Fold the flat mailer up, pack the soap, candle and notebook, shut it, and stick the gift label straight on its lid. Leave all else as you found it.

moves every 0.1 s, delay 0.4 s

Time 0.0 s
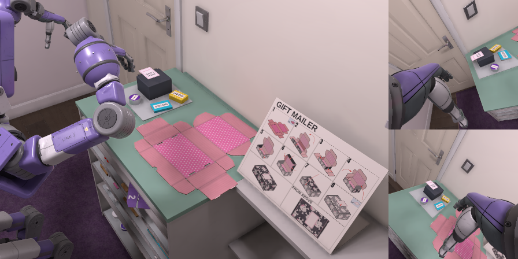C539 R432677541500600500565500576096t515488623i521606624m504606625r487607622e445668465 L367681609500600500435500424096t515512623i521394624m504394625r487393622e288674594

hold
R500498500 L500498500
R499493499e501498504 L500493499e505501502
R499486499e501494505 L499486499e508499503
R499481500e500488505 L499481499e509494503
R500477500e498483504 L499477500e508488501
R500472500e497480505 L500472500501500500500e510484500
R500471500e497479504 L500471500e510482499
R500473500e497479503 L501473500500500500500e509482499
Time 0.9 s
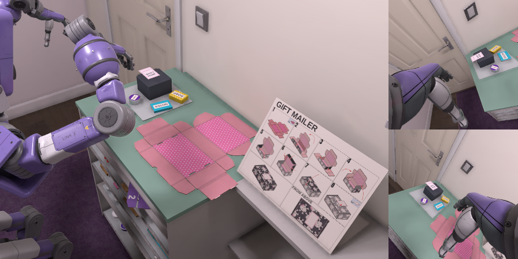C539 R432673541500600500565500576096t515488623i521606624m504606625r487607622e445665466 L366677609500600500435500424096t515512623i521394624m504394625r487393622e291673595

R500476500501500499500e497480501 L500476500e506482499
R500479500e498482500 L500478500e505483499
R500479500e498481500 L500479500e504484499
R500478500e498480501 L500479500e504483499
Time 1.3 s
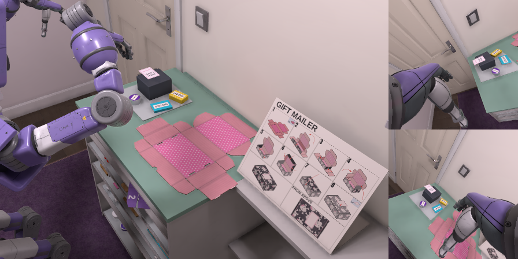C539 R432662541500600500565500576096t515488623i521606624m504606625r487607622e444657468 L366665609500600501435501424096t515512623i521394624m504394625r487393622e294666594

R500476500e497478501 L500476500e505481498
R500479500e497480500 L500478500e504482498
R500481500e498482500 L500481500e503485498
R500480500e498482501 L500481500e504484499
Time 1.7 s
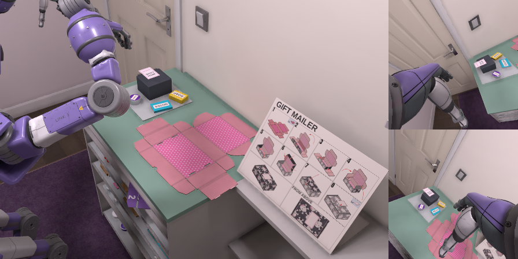C539 R432653541501600501565499576096t515488623i521606624m504606625r487607622e443649468 L366656609500600500435500424096t515512623i521394624m504394625r487393622e296658594

R500478500e498479500 L501478500e504483498
R500478500e497478500 L501478500e505482498
R500479500e497479500 L500479500e505483498
R501482501e498481500 L500482500e505486498
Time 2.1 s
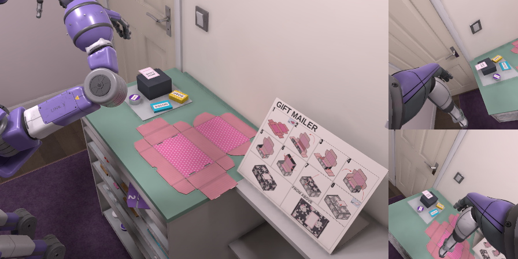C539 R431644541501600501565499576096t515488623i521606624m504606625r487607622e442641468 L366647609500600500435500424096t515512623i521394624m504394625r487393622e298651593

R501487501499500501500e499484498 L501487501e503489498
R501494501 L501494501e504495500
R501500501 L501500501e504501500
Le504503499
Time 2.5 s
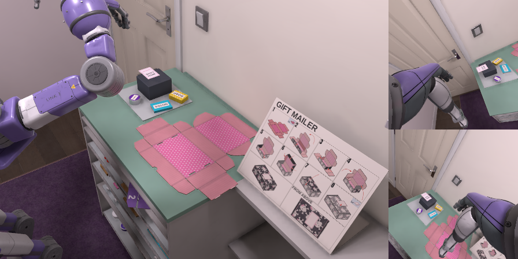C539 R432635541501600501565499576096t515488623i521606624m504606625r487607622e441632468 L366638609500600500435500424096t515512623i521394624m504394625r487393622e300644592

L500498500500500500500
hold
hold
B500499500
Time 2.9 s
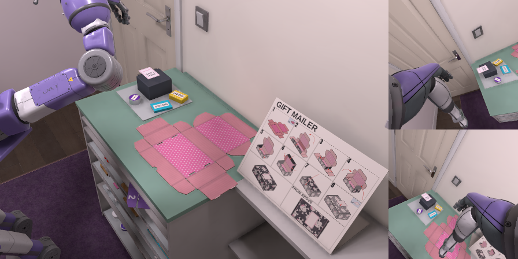C539 R432633541500600500565500576096t515488623i521606624m504606625r487607622e441630468 L367636609500600500435500424096t515512623i521394624m504394625r487393622e301644592

B501496498
B502492495
B503487492
B504482491
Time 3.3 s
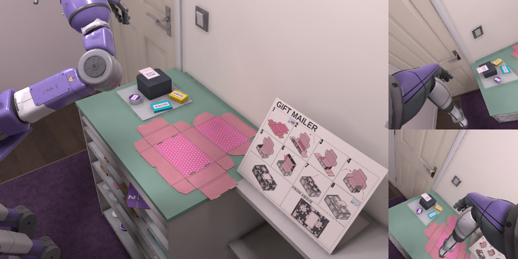C539 R432633541500600500565500576096t515488623i521606624m504606625r487607622e441630468 L367636609500600500435500424096t515512623i521394624m504394625r487393622e302644592

B505477488
B505474486
B506470484
B507468483
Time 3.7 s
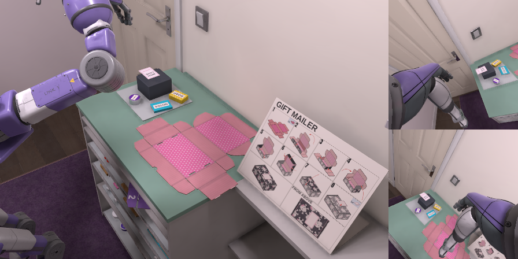C539 R436633538500600500566500575096t515488623i521606624m504606625r487607622e445630463 L372636607500600500434500425096t515512623i521394624m504394625r487393622e308644590

B507465481
L501500500 B507463479
B508460478
B508460478
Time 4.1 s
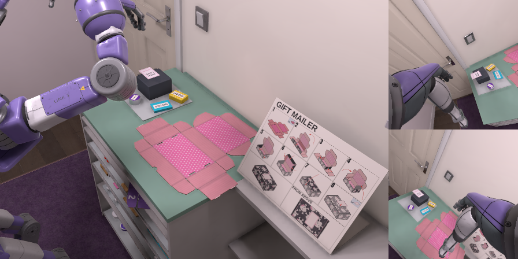C539 R449633527500600500569500572096t515488623i521606624m504606625r487607622e455630452 L388636599500600500431500428096t515512623i521394624m504394625r487393622e324644585

B508460479
B508460478
B508461479
B508462479
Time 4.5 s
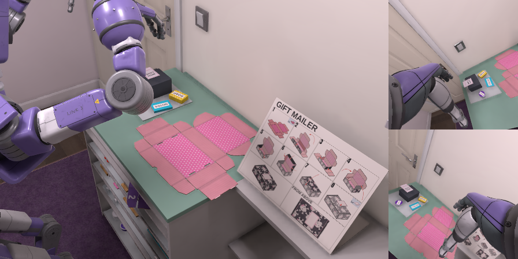C539 R466633512500600500573500568096t515488623i521606624m504606625r487607622e468630436 L409636587500600500427500432096t515512623i521394624m504394625r487393622e345644576

B507465481
B507468483
B506470484
B505474486
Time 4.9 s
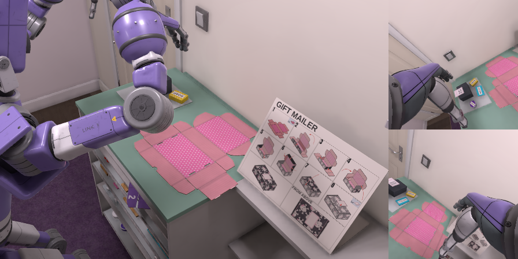C539 R482633495500600500577500563096t515488623i521606624m504606625r487607622e480630419 L430636573500600500423500437096t515512623i521394624m504394625r487393622e365644567

B504478488
B504482490
B503487492
B502492495
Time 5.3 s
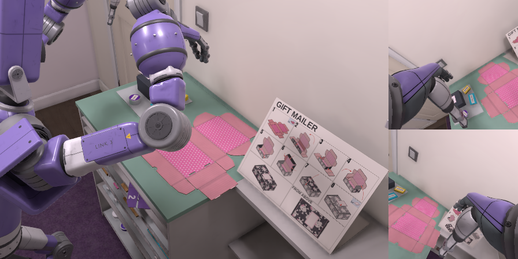C539 R495633480500600500580500560096t515488623i521606624m504606625r487607622e488630405 L447636561500600500420500440096t515512623i521394624m504394625r487393622e381644558

hold
hold
hold
hold
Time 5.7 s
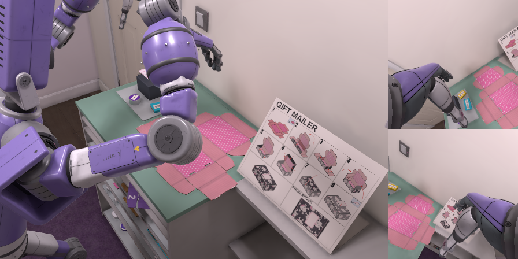C539 R501633472500600500582500557096t515488623i521606624m504606625r487607622e491630399 L455636554500600500418500443096t515512623i521394624m504394625r487393622e388644554

hold
hold
R499501501500500501500
R498503503501501502500
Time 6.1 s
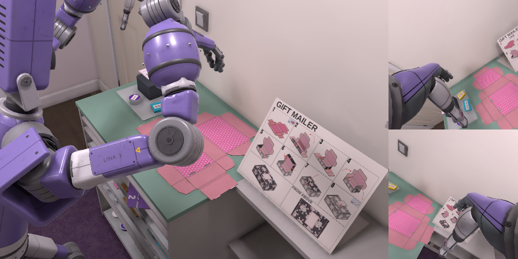C539 R501633472500600500582500557096t515488623i521606624m504606625r487607622e492630399 L455636555500600500418500443096t515512623i521394624m504394625r487393622e388644554

R497506507502503505500e500500501
R495509510503504508500e500500502
R493512514504505511500e500500503
R492515516505507513500e501502504
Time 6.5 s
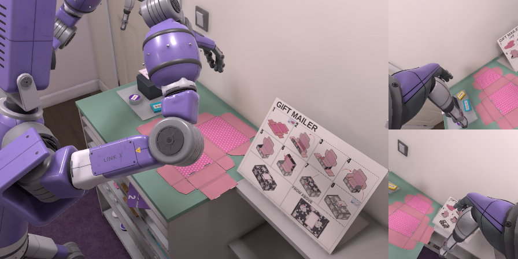C539 R501633472499600500582501557096t515488623i521606624m504606625r487607622e492630399 L455636554500600500418500443096t515512623i521394624m504394625r487393622e388644554

R490517519506510516500e501502505
R488520521506513520500e500500504
R486522523506515523500e500500505
R485522524506518525500e501503505
